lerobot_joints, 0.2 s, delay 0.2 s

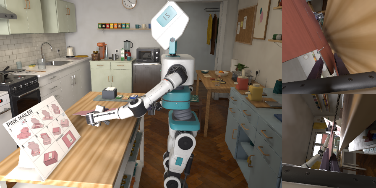R joints -35 30 -7 102 143 -63 -34, 272 -111 43, 43 88 21, 0 23 -97, 2. L joints 55 35 -70 54 149 -75 152, 524 91 79, -9 -97 -22, 24 20 -95, 40. Torso joints 405. Base. Camera 163 1542 640, 8 -96 -28, -100 -8 0
{"right_j1.pos": -35.1, "right_j2.pos": 29.5, "right_j3.pos": -7.3, "right_j4.pos": 101.8, "right_j5.pos": 143.5, "right_j6.pos": -62.8, "right_j7.pos": -34.2, "right_grip.pos": 2, "left_j1.pos": 55.3, "left_j2.pos": 35.4, "left_j3.pos": -70.4, "left_j4.pos": 53.7, "left_j5.pos": 149.1, "left_j6.pos": -75.4, "left_j7.pos": 152.2, "left_grip.pos": 31, "t1.pos": 404.8, "forward.pos": 0.0, "left.pos": 0.0, "turn_left.pos": 0.0}

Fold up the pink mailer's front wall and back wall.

{"right_j1.pos": -35.0, "right_j2.pos": 29.4, "right_j3.pos": -7.3, "right_j4.pos": 101.6, "right_j5.pos": 143.6, "right_j6.pos": -63.2, "right_j7.pos": -34.4, "right_grip.pos": 0, "left_j1.pos": 55.2, "left_j2.pos": 35.5, "left_j3.pos": -70.3, "left_j4.pos": 54.0, "left_j5.pos": 149.1, "left_j6.pos": -75.1, "left_j7.pos": 152.2, "left_grip.pos": 0, "t1.pos": 404.9, "forward.pos": 0.0, "left.pos": 0.0, "turn_left.pos": 0.0}
